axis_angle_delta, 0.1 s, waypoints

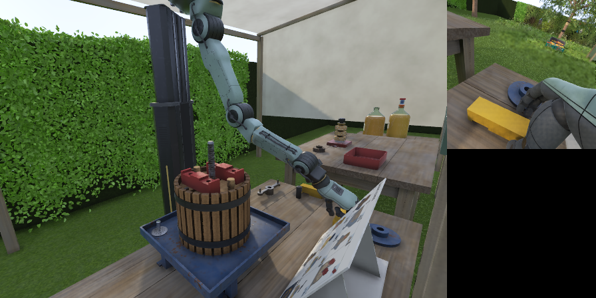R 654 -193 40, 14 27 -95, 89 -46 0, 55, tips 19 18 149, 31 93 150, 8 93 150, -13 49 80. Base. Camera 412 -1020 519, -25 93 -26, 97 25 -3

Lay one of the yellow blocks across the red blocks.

position: 0.0 0.0 0.0; rotation: 0.42 0.23 0.88 0.3; gripper: 5.3; thumb: 0.0 0.2 0.0; index: 0.0 -0.2 0.0; middle: 0.0 -0.2 0.0; ring: 0.0 0.0 0.0
base: -0.1 0.0 0.0
